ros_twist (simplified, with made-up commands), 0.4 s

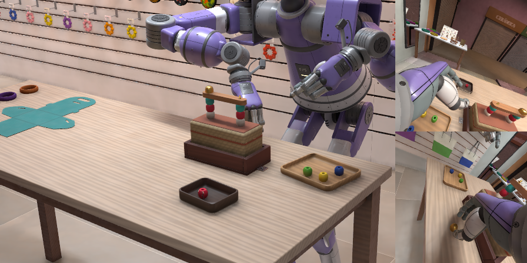R 417 59 48, 0 0 -100, 60 80 0, 34, tips 15 22 124, 24 71 125, 6 72 125, -10 41 66. L 512 261 226, 30 -76 -57, -93 -37 0, 22, tips 15 -21 124, 15 -73 125, 6 -43 74, -10 -40 66. Base. Camera 1856 1077 736, -71 -60 -36, -63 77 -5

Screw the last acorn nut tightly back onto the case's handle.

right_twist: {linear: {x: 0.001, y: -0.001, z: -0.073}, angular: {x: 0.00, y: 0.00, z: 0.02}}
right_gripper: {position: 0.029}
right_thumb: {thumb_x: 0.001, thumb_y: 0.002, thumb_z: -0.002}
right_index: {index_x: 0.002, index_y: -0.005, index_z: -0.002}
right_middle: {middle_x: 0.000, middle_y: -0.005, middle_z: 0.000}
right_ring: {ring_x: 0.000, ring_y: -0.002, ring_z: 0.000}
left_twist: {linear: {x: 0.000, y: 0.000, z: 0.000}, angular: {x: 0.00, y: 0.00, z: 0.00}}
left_gripper: {position: 0.022}
left_thumb: {thumb_x: 0.000, thumb_y: 0.000, thumb_z: 0.000}
left_index: {index_x: 0.000, index_y: 0.000, index_z: 0.000}
left_middle: {middle_x: 0.000, middle_y: 0.000, middle_z: 0.000}
left_ring: {ring_x: 0.000, ring_y: 0.000, ring_z: 0.000}
cmd_vel: {linear: {x: 0.000, y: 0.000}, angular: {z: 0.000}}
